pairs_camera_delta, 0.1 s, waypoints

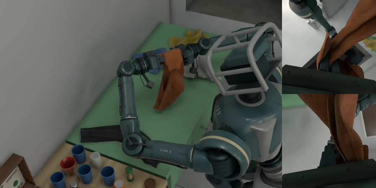R 90 -127 1816, -86 37 -36, 49 39 -78, 0. L 123 -153 1773, 88 -30 37, -40 -5 92, 4. Base. Camera 2174, -8 -72 -68

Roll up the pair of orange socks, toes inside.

R: position x=-1 y=+0 z=+0 rotation rx=+0.2 ry=+0.0 rz=+0.1 | L: position x=+7 y=+14 z=-3 rotation rx=+7.5 ry=-3.2 rz=+3.2 grip=-4 | base forward=+1 left=+0 turn_left=+0.0
